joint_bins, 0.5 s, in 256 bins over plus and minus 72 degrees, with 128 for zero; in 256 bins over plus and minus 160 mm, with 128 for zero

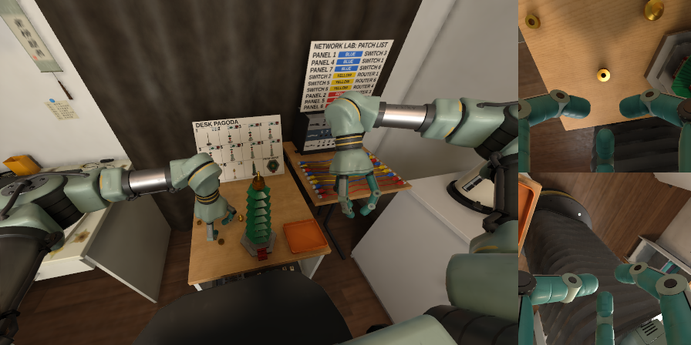R joints 114 58 -112 111 -101 136 4, 307 -314 261, -59 1 -80, -80 3 59, 22, tips 0 -16 133, 18 10 147, -18 11 146. L joints 85 20 -92 107 -129 106 -20, 439 36 108, 0 0 -100, 28 -96 0, 32, tips 0 24 132, 20 -12 132, -21 -11 132. Torso joints 329. Base. Camera 108 -22 612, 73 -18 -66, -24 -97 0

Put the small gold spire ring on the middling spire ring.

128 128 128 128 128 128 128 39 128 128 128 128 128 128 128 128 128 122 128 124 124 124 121 128 56 128 128 128 128 128 128 128 128 128 128 128 128 128
